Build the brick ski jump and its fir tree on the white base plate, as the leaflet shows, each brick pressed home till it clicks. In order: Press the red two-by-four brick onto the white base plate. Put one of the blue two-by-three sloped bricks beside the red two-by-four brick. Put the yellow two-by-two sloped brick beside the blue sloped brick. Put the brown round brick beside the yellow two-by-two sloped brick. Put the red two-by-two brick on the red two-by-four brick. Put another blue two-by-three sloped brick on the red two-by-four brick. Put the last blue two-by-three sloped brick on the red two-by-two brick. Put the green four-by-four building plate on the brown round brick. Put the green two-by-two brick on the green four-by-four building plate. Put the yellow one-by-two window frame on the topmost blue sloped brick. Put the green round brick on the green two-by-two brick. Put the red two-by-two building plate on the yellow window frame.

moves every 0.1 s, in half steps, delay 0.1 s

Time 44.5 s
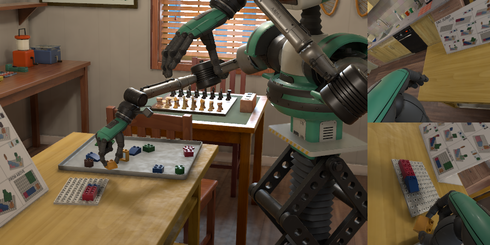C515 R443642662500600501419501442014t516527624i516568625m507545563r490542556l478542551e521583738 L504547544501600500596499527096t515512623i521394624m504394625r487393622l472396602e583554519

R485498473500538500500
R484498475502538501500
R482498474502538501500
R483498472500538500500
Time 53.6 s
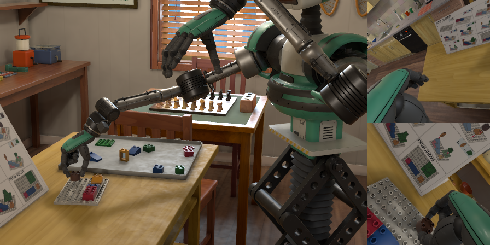C515 R418646644500600502402501480014t515527624i515567625m507545563r490544556l478541551e508587701 L505547544501600500596499527096t515512623i521394624m504394625r487393622l472396602e584553519

R502504501
R503510502499498502500
R503512502
R502510501
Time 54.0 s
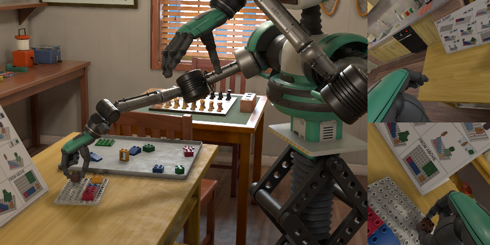C515 R418647644500600501402500480014t515527624i515567625m507545563r490544556l478541551e508587702 L505547544501600500596499527096t515512623i521394624m504394625r487393622l472396602e584553519

R500508500
R500508500
hold
hold
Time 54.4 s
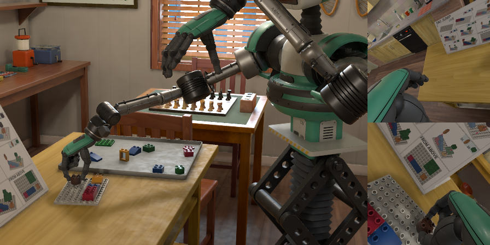C515 R418649644500600501402500479014t515527624i515567625m507545563r490544556l478541551e509588701 L505547544501600500596499527096t515512623i521394624m504394625r487393622l472396602e584553519

R500506500t502526491i504473490
R500512500t503532488i505468487
R502516501t504533487i506468486
R502520501
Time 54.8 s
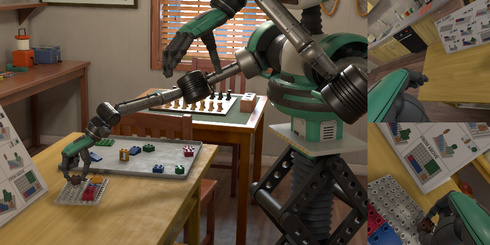C515 R418649644499600501402500479014t515527624i516567625m507545563r490544556l478541551e509588701 L505547544501600500596499527096t515512623i521394624m504394625r487393622l472396602e584553519

R500522500
R500524500
R502524501
hold
